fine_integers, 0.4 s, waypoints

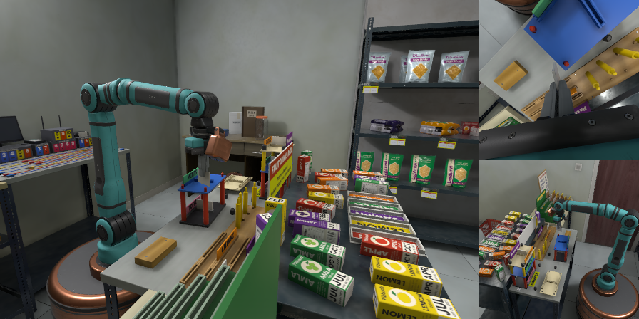R 549 216 206, 1 -1 -100, -15 99 -1, 2. Base. Camera 1304 -169 458, -79 56 -24, 57 82 1
54949,21594,20616,-2428,31251,-112,244,0,0,0

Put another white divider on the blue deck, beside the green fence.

47121,25529,23116,-7829,30447,11,44,4,-5,-1
